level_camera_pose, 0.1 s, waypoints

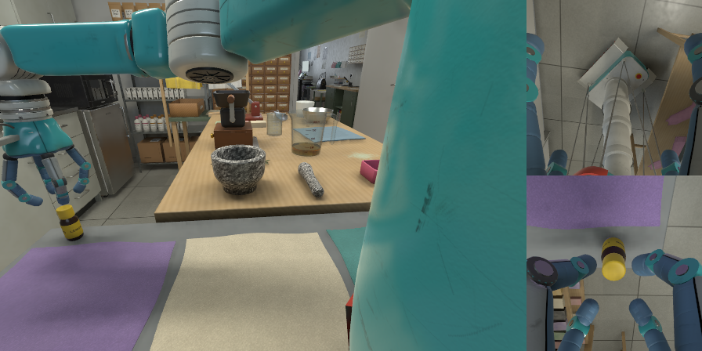R -356 192 358, -1 100 0, -79 -1 62, 42, tips 0 -28 124, 28 0 123, 0 27 123, -28 0 123. L -379 -19 -250, 0 100 -1, -86 0 52, 126, tips 0 73 123, 73 0 123, 0 -73 123, -73 0 123. Base. Head -60 24. Camera 1149, 0 41 91, 100 0 0
R411548340499600500421499562042t500500500i500500500m500500500r500500500 L405495187500600499414500552126t500500500i500500500m500500500r500500500 B500500500 E500500

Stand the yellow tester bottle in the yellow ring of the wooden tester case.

R411552340499600500421499562042 L405495187500600499415500553126 E502500
